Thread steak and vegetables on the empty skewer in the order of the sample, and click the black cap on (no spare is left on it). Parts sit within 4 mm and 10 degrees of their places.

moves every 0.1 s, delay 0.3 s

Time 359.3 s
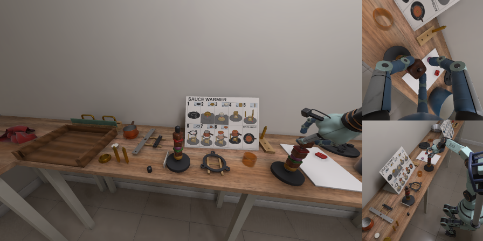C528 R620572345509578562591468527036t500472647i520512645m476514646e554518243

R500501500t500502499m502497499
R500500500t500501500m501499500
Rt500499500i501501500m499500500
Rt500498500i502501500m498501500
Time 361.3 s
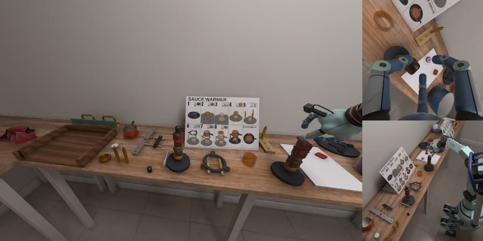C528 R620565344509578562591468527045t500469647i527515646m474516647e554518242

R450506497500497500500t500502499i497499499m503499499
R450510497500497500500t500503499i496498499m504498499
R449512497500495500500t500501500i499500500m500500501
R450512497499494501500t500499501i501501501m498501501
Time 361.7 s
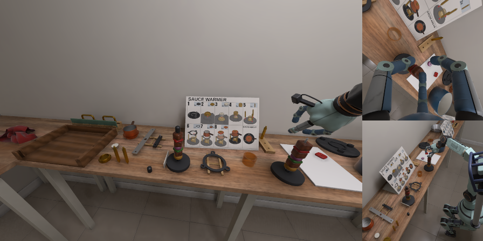C528 R604559344509578562590467528035t500475646i523513646m478513646e547516234

R451512497499494501500t500498501
R451512497500493501500
R450511497500493501500
R450511497500493501500
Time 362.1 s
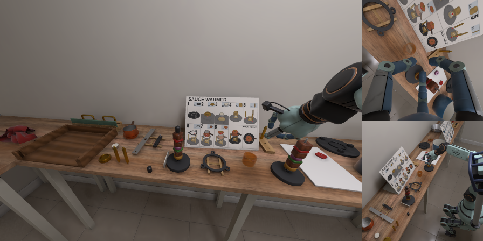C528 R581564343505578563588467534030t500477646i520512646m480512646e544515223

R450512498500492501500
R450513498499492501500
R451512497499493501500
R450512497500493501500
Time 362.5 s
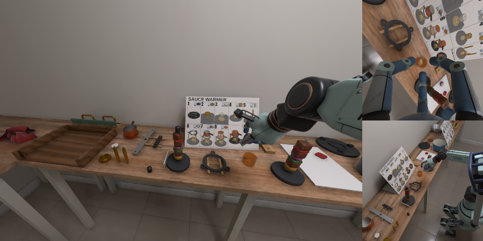C528 R559569341499578563585467542033t500475647i521513646m479512646e549515216

R450512498500493501500
R451512498500493501500
R451512498500493501500
R450513498500492501500
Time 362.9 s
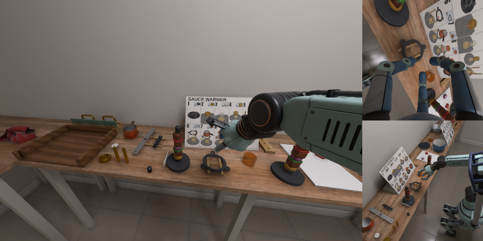C528 R537574340492578562580468551033t500475647i521513646m479513646e556515216

R451514498499493500500
R451515498499493500500
R451517498500493501500
R452518498500494501500
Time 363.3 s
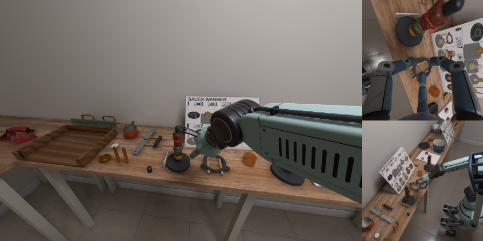C528 R514580339485578561574468559033t500475647i521513646m479513646e560515223

R453520498500495501500
R455522498500496501500
R461523499
R467522499
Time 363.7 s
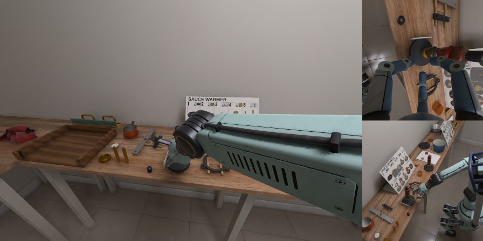C528 R493587338480579558568468566033t500475647i521513646m479513646e557516234

R474519499500499501500
R481516499
R487512499
R491509499
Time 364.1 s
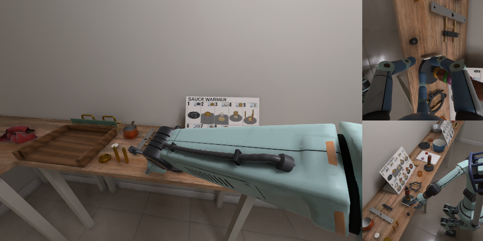C528 R475597337478579557566469568033t500475647i521513646m479513646e548518244

R496505500
hold
hold
hold
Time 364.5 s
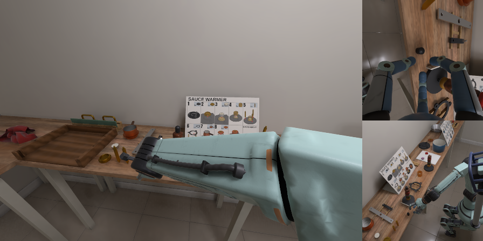C528 R468602337477579557566469569033t500475647i521513646m479513646e544520248

hold
R498502504
R495504509
R492508515
R490511518
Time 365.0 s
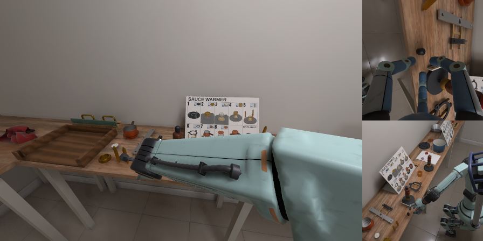C528 R468603337477579557566469569033t500475647i521513646m479513646e544520248

R489513518
R491514516501500500500
R494514511
R497514506
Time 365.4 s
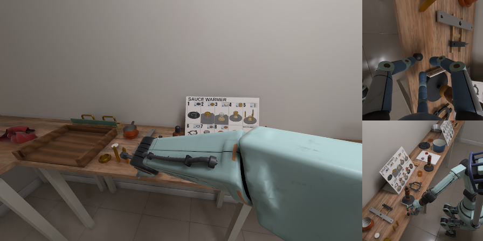C528 R465606343477579557566469569033t500475647i521513646m479513646e539522253

R499511502t500504499i496497499m504498499
R500508501t500503500i498498500m502499500
R500504500t500503499i497498499m503498499
Rt500499501i501500501m499501501
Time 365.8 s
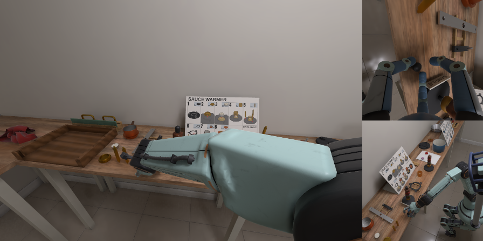C528 R462613348477578558566469569033t500475647i521513646m479513646e534525258

Rt500503499i496498499m503498499
Rt500503501i498499501m502498501
Rt500502499i497499499m502498499
Rt500503498i496498498m504497498
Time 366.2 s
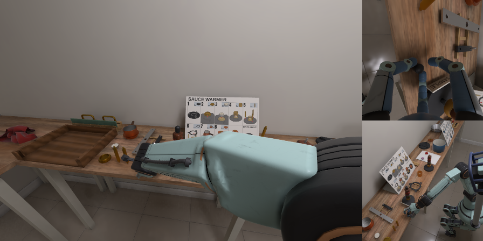C528 R462615348477578558566469569027t500478646i519511646m481511646e533526259

Rt500503498
Rt500505499i496498499m505497499
Rm504497499
Rt500504499
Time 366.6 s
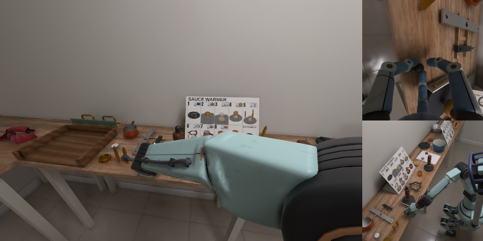C528 R462615348477578558566469569023t500480646i516509645m483510646e534526259

Rm504495498
hold
hold
hold
hold
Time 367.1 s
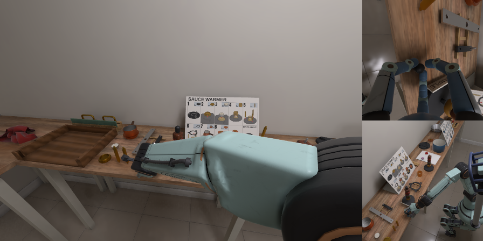C528 R462615348477578558566469569019t500481646i512507644m484511646e534526259

hold
R500500499
hold
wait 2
R500494500
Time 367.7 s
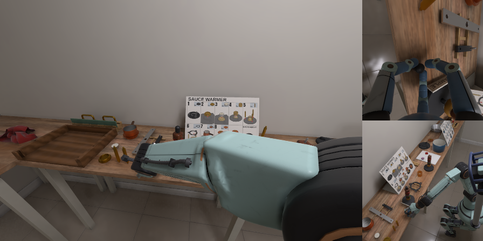C528 R462615348477578558566469569019t500481646i512507644m484511646e534526259

R500487500m503494498
R500480500
R500473500
R502464500
R503458500
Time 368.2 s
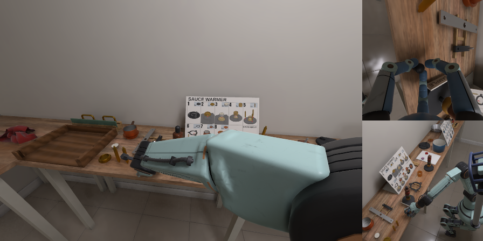C528 R462612348477578558566469569019t500481646i512507644m484511646e534525258

R505453499500502500500
R508451499500503500500
R513450499500504500500
R517452499499506500500
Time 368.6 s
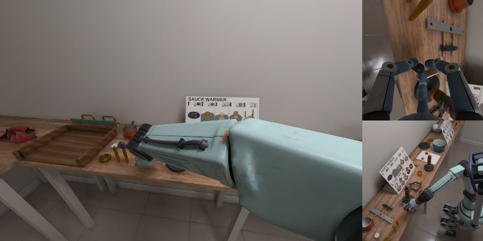C528 R463597348477578558566469569019t500481646i512507644m483510646e538523254

R523455498500507500500
R529460497500508500500
R537467497500509500500
R543474497500510499500
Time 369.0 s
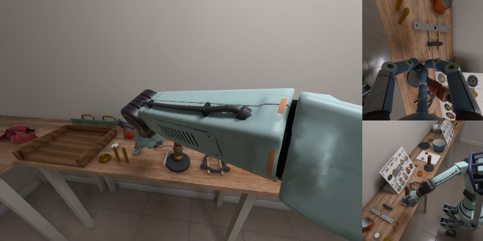C528 R468575347480578559570469565019t500481646i512507644m483510646e543520249

R547484496500511499500
R549492495500511500500
R550497495500511500500
R551499496500511499500
